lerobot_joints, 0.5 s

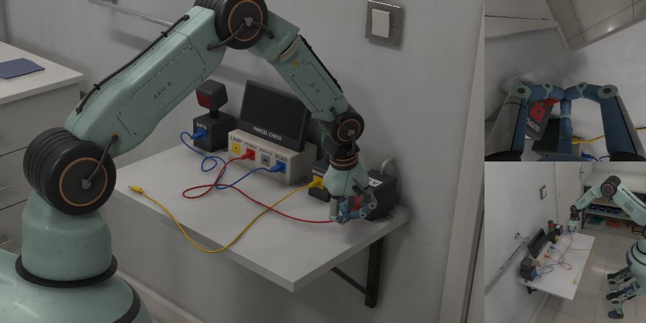R joints 28 43 90 18 27 -150, 526 -273 812, 23 -4 -97, -30 95 -12, 3, tips 0 -9 132, 7 3 131, -9 6 132. Torso joints 250. Base. Camera -916 -806 1666, 79 44 -43, 49 -87 1
{"j1.pos": 27.7, "j2.pos": 43.0, "j3.pos": 89.6, "j4.pos": 17.7, "j5.pos": 27.3, "j6.pos": -150.3, "grip.pos": 2, "thumb_x.pos": 0.0, "thumb_y.pos": -9.5, "thumb_z.pos": 132.0, "index_x.pos": 6.9, "index_y.pos": 3.1, "index_z.pos": 131.4, "middle_x.pos": -9.0, "middle_y.pos": 6.1, "middle_z.pos": 132.3, "t1.pos": 249.9, "forward.pos": 0.0, "left.pos": 0.0, "turn_left.pos": 0.0}

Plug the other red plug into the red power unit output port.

{"j1.pos": 25.5, "j2.pos": 46.7, "j3.pos": 78.4, "j4.pos": 7.1, "j5.pos": 43.1, "j6.pos": -138.0, "grip.pos": 0, "thumb_x.pos": 0.0, "thumb_y.pos": -7.4, "thumb_z.pos": 130.3, "index_x.pos": 5.8, "index_y.pos": 3.0, "index_z.pos": 130.9, "middle_x.pos": -6.1, "middle_y.pos": 3.9, "middle_z.pos": 130.3, "t1.pos": 249.9, "forward.pos": 0.0, "left.pos": 0.0, "turn_left.pos": 0.0}
